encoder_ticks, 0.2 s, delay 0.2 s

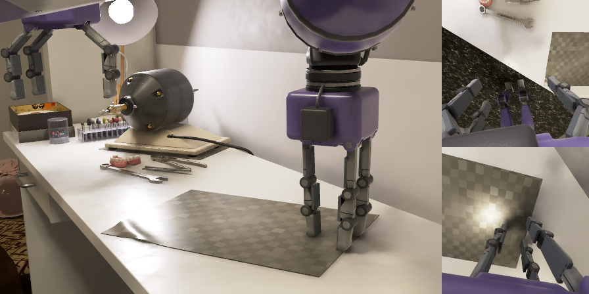R joints -15 99 40 101 97 -76 -155, 475 -513 773, 0 0 -100, -21 -98 0, 36. L joints 131 39 -70 94 98 -97 85, 553 -107 914, 0 0 -100, 0 -100 0, 128. Torso joints 260. Camera -235 -610 1025, 93 31 -21, 31 -95 -4
1874,3174,2501,3194,3147,1179,286,36,3539,2492,1247,3115,3168,941,3013,128,260

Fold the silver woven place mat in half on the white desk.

1872,3180,2485,3190,3149,1195,284,26,3539,2490,1247,3111,3167,940,3011,128,260
